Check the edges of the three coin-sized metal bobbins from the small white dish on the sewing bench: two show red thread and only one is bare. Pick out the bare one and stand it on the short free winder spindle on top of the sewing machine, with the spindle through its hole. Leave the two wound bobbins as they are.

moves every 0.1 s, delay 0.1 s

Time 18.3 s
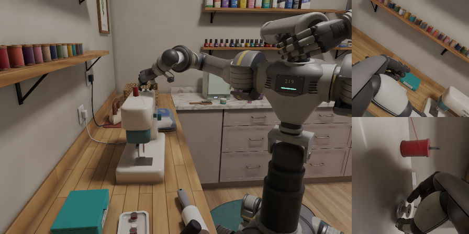C517 R463550531485575564403503475020t513517604i513561605m505537557r492534551l482534546e532523577 L568499409438541567569488571081t513510603i518411604m503411605r489410602l476412586e644540356

Rm500499504l500500501
R500496500r500500502l500500501
R500489500r500500502
R505481498e501489499
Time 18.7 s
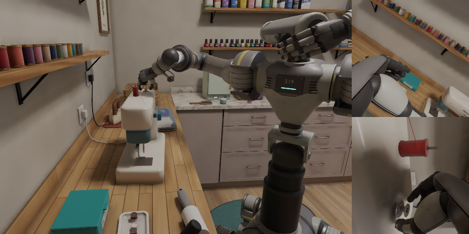C517 R463549531485575564403503475020t513516605i513562605m505536562r492534553l482534549e532523577 L568499409438541567569488571081t513510603i518411604m503411605r489410602l476412586e644540356

R513474496r500500502e505480499
R520471494l501499501e508476500
R525475492e511475500
R524481492e511477499
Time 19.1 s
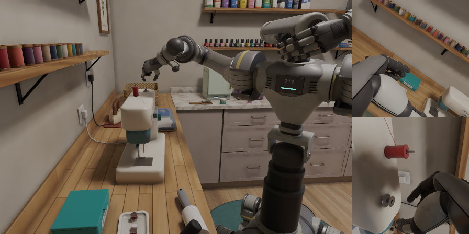C517 R469538529485575564403503475020t513516605i513562605m505536562r492534555l482533550e534516577 L568499408438541567569488571081t513510603i518411604m503411605r489410602l476412586e644540356

R517487494e510480499
R510493497e508486499
R504497499e504493499
Re501498500
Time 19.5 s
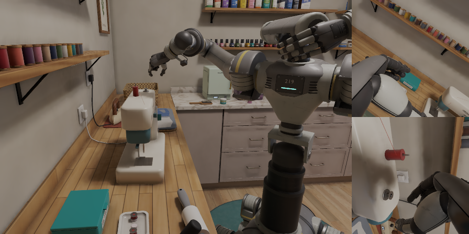C517 R476533527485575564403503475020t513516605i513562605m505536562r492534555l482533550e538507576 L568499409438541567569488571081t513510603i518411604m503411605r489410602l476412586e644540356

hold
hold
hold
hold
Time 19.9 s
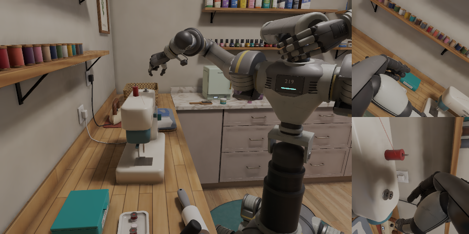C517 R476533527485575564403503475020t513516605i513562605m505536562r492534555l482533550e538507576 L568499409438541567569488571081t513510603i518411604m503411605r489410602l476412586e644540356

hold
hold
hold
hold
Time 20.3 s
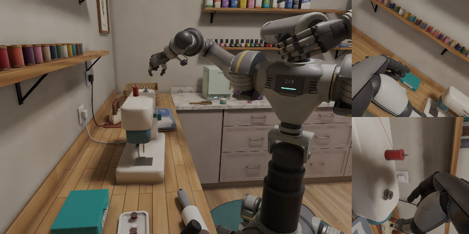C517 R476533527485575564403503475020t513516605i513562605m505536562r492534555l482533550e538507576 L568499409438541567569488571081t513510603i518411604m503411605r489410602l476412586e644540356

hold
hold
hold
hold
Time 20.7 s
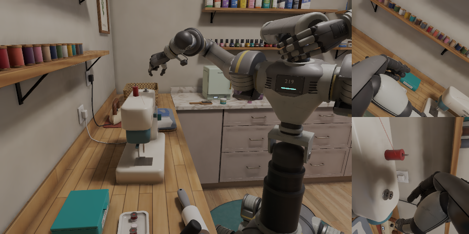C517 R476533527485575564403503475020t513516605i513562605m505536562r492534555l482533550e538507576 L568499409438541567569488571081t513510603i518411604m503411605r489410602l476412586e644540356

done
